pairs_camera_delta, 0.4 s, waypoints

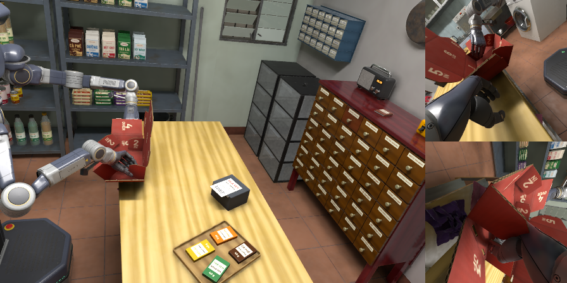R -355 137 1391, 64 63 44, -28 -33 90, 0, tips 20 39 124, 18 52 125, 5 47 123, -11 45 120, -27 49 110. L -440 -48 1657, -13 87 47, -20 -48 85, 31, tips 15 -24 124, 21 -69 125, 4 -70 125, -13 -70 122, -27 -72 109. Base. Camera 1727, 15 -85 -51

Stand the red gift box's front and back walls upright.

R: position x=+6 y=+12 z=-12 rotation rx=-0.3 ry=+0.1 rz=-0.1 thumb thumb_x=+0 thumb_y=+23 thumb_z=-10 index index_x=+2 index_y=-17 index_z=-8 middle middle_x=+0 middle_y=-4 middle_z=-2 ring ring_x=+0 ring_y=+0 ring_z=+0 little little_x=+0 little_y=+1 little_z=+0 | L: position x=-6 y=-17 z=+24 rotation rx=+0.1 ry=+0.0 rz=+0.1 grip=-1 thumb thumb_x=+0 thumb_y=-2 thumb_z=+0 index index_x=+0 index_y=+0 index_z=+1 middle middle_x=+0 middle_y=+1 middle_z=+0 ring ring_x=+0 ring_y=+0 ring_z=+0 little little_x=+0 little_y=+0 little_z=+0 | base forward=+0 left=+0 turn_left=+0.0
